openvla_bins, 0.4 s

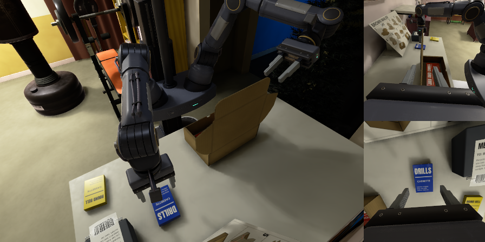R -70 201 543, 9 72 69, -90 35 -25, 81. L 295 -148 595, -70 71 4, -51 -54 67, 44. Base. Camera 611, -9 -72 -69

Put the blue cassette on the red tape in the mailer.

128 132 127 129 130 130 188 128 128 128 128 128 128 101 128 128 128
